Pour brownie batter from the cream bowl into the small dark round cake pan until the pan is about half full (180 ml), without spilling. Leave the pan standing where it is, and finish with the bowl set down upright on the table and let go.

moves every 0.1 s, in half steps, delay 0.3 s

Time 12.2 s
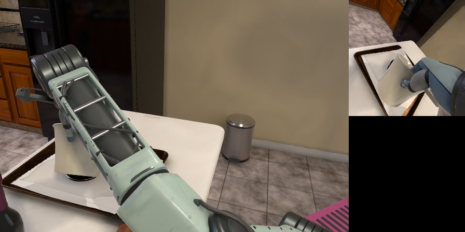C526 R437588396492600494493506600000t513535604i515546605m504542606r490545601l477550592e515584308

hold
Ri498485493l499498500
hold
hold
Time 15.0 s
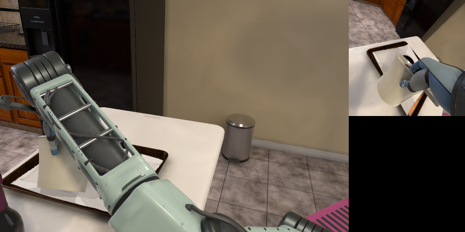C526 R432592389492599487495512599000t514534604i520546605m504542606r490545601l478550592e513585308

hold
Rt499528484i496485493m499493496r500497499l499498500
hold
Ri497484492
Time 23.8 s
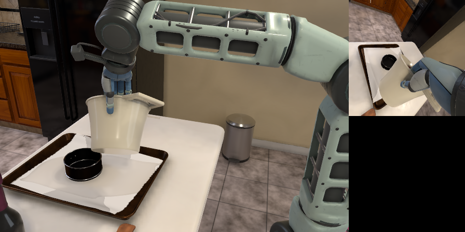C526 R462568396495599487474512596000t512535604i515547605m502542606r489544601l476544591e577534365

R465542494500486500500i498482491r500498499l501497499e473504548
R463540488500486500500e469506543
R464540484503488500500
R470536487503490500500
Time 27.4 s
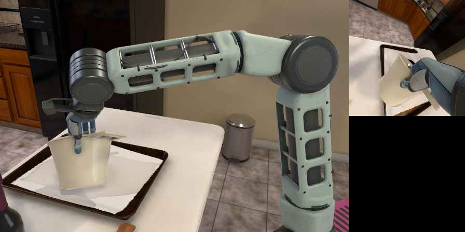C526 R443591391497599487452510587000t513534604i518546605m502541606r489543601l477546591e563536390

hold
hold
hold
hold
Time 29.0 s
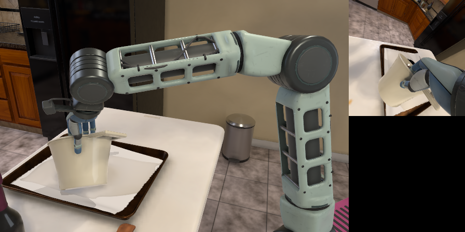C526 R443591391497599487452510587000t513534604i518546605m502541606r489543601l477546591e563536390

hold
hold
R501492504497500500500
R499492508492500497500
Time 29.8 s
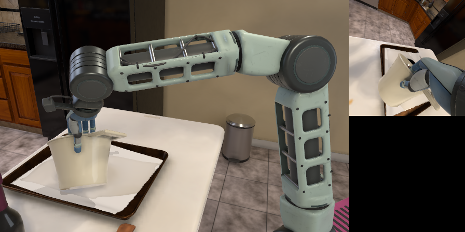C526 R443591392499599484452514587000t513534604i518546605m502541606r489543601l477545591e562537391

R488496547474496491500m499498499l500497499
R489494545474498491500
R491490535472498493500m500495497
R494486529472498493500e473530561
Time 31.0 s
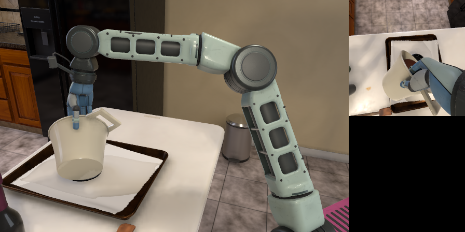C526 R437587412514571431457567560000t513534604i517546605m503542606r489543600l477544591e547551424

R499490514482500495500
R499494508489500496500
R503494503493500498500
hold
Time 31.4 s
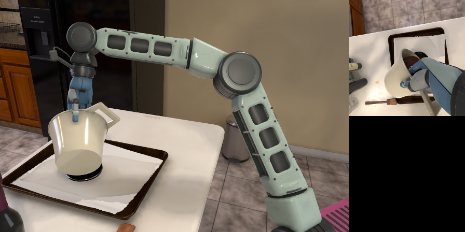C526 R435584416518555419461580546000t513534604i517546605m504542606r489542600l477543591e541558431

R503494500
Rt499527486l499499500
hold
R503494500
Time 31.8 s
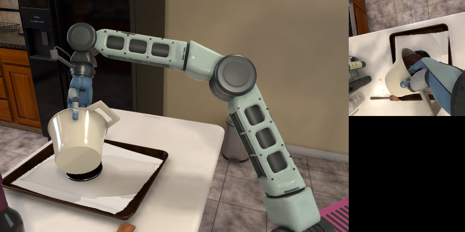C526 R435584417519550416463583541000t513534604i517546605m504542606r489542600l477542591e540560434

hold
hold
hold
hold
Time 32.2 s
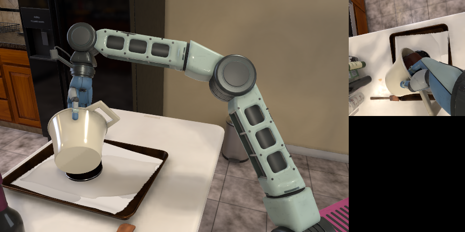C526 R435584417519550416463583541000t513534604i517546605m504542606r489542600l477542591e540560434

hold
hold
hold
hold
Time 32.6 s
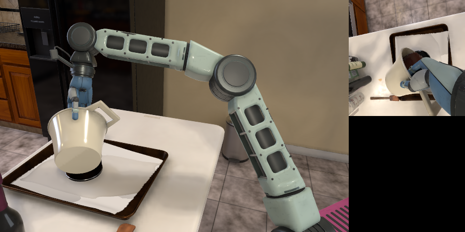C526 R435584417519550416463583541000t513534604i517546605m504542606r489542600l477542591e540560434

R504496499
hold
hold
hold
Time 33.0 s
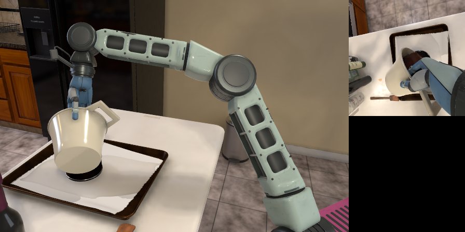C526 R435584417519550416463583541000t513534604i517546605m504542606r489542600l477542591e540560434

hold
hold
hold
hold
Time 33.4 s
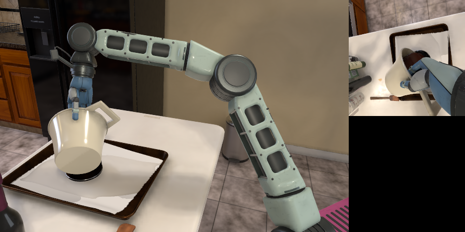C526 R435584417519550416463583541000t513534604i517546605m504542606r489542600l477542591e540560434

hold
R503494500497500500500
R503494500494500500500
R503496500490500498500e495516518
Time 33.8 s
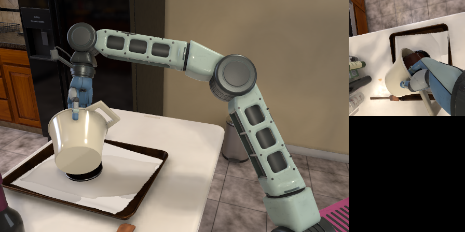C526 R435584417519550416463583541000t513534604i517546605m504542606r489542600l477542591e540560434

R503496500486498496500
R501496502486498496500
R503494500489500496500
R503496500490500498500
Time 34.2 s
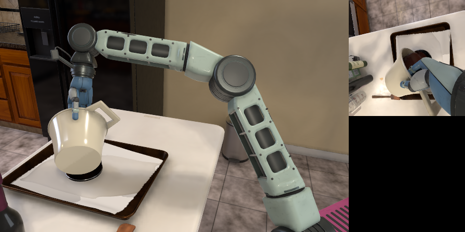C526 R435584417520547414463585538000t513534604i517546605m504542606r489542600l477542591e540562435

R503496500
R503496500497500500500
hold
hold
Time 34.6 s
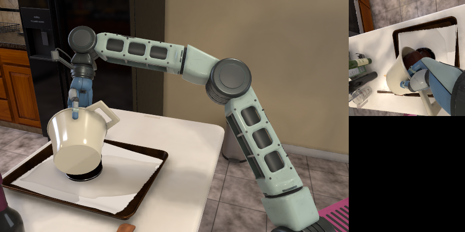C526 R435584417521538410465589530000t513534604i517546605m504542606r489542600l477542591e538564438

hold
hold
hold
hold
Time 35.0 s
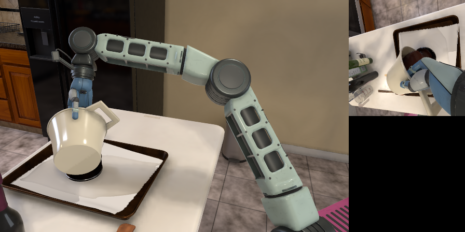C526 R435584417521537410465589529000t513534604i517546605m504542606r489542600l477542591e538565439

hold
hold
hold
hold
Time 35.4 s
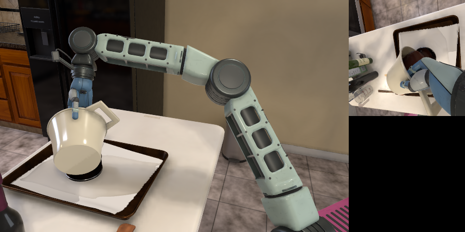C526 R435584417521537410465589529000t513534604i517546605m504542606r489542600l477542591e538565439

Rt500527485i499482491l498499500
hold
hold
hold
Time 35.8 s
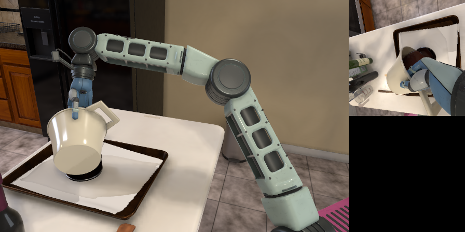C526 R435584417521537410465589529000t513534604i517546605m504542606r489542600l477542591e538565439

hold
hold
hold
hold
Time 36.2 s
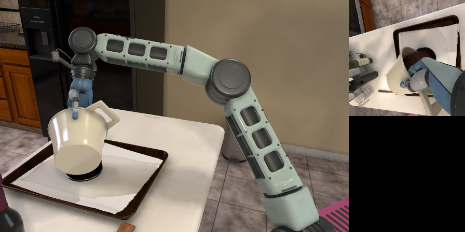C526 R435584417521537410465589529000t513534604i517546605m504542606r490542600l476542591e538565439

hold
hold
hold
hold
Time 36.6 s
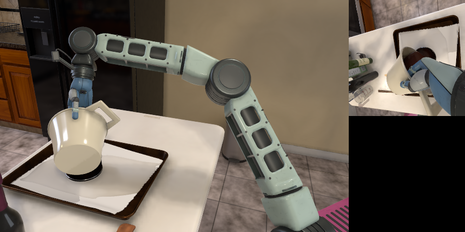C526 R435584417521537410465589529000t513534604i517546605m504542606r490542600l476542591e538565439

Rl500498500
hold
hold
hold
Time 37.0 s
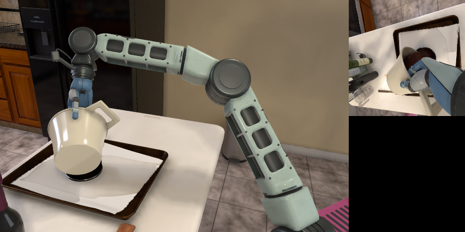C526 R435584417521537410465589529000t513534604i517546605m504542606r490542600l476542591e538565439

hold
hold
hold
hold
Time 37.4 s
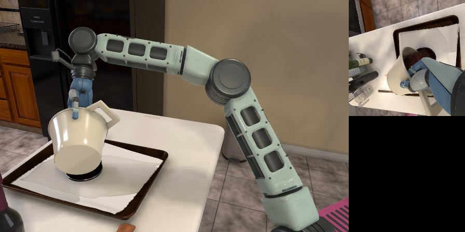C526 R435584417521537410465589529000t513534604i517546605m504542606r490542600l477541591e538565439

hold
R505496496506500500500
R506496492510500502500
R507496486517500504500
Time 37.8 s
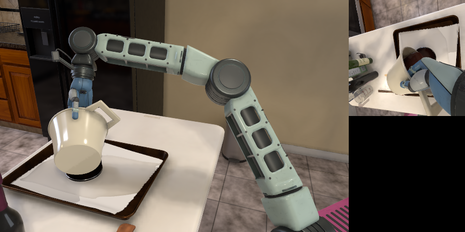C526 R435584417521537410465589529000t513534604i517546605m504542606r490542600l477541591e538565439

R508496485522502507500
R508492482525500507500
R508492485525500507500
R508492485525500507500
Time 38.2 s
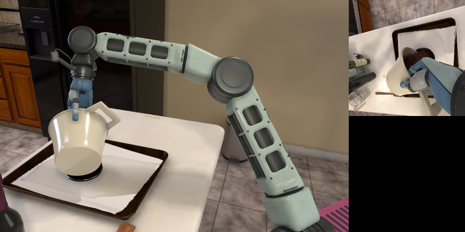C526 R436585416521544413464586535000t513534604i517546605m504542606r490542600l477541591e540562436

R508490488525500507500
R507492486526500509500t499527486m500495498l499498499e520474469
R507492486526500509500
R508494488525500507500
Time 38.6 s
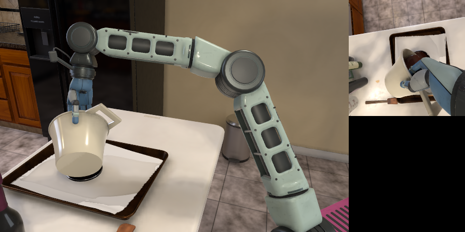C526 R437585413517561422460576550000t513534604i517546605m504542606r490542600l477541592e544555428

R507494486525500507500
R507496486526502509500
R508498488525500507500
R506496492518500505500
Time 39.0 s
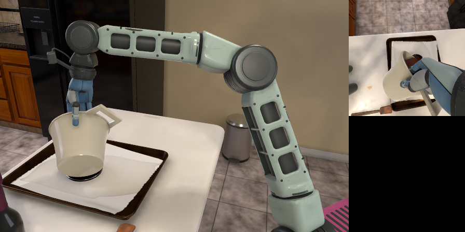C526 R437585411514575435456563563000t513534604i517546605m503542606r490542600l476542591e548550421

R505496496511500504500
R503496500
R501494502503500500500i500480490l501497499
R503494503
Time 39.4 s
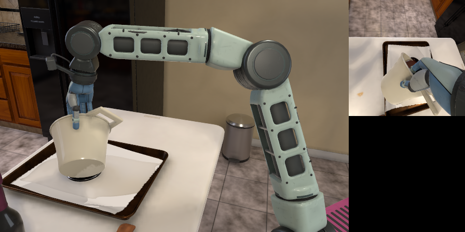C526 R438585409510585448453549573000t513535604i517547605m503541606r490542600l476542592e552545413

R503494503
R503494503
R501494502
R503494503
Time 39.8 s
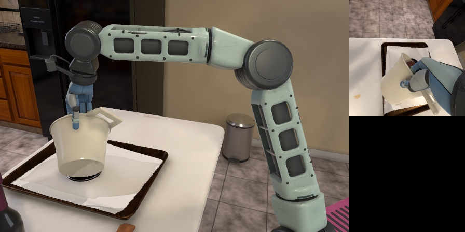C526 R438586409509587451453547574000t513535604i516547605m503541606r490542600l476542592e552545413

R501494504
R501494504
R503494503
R503494503
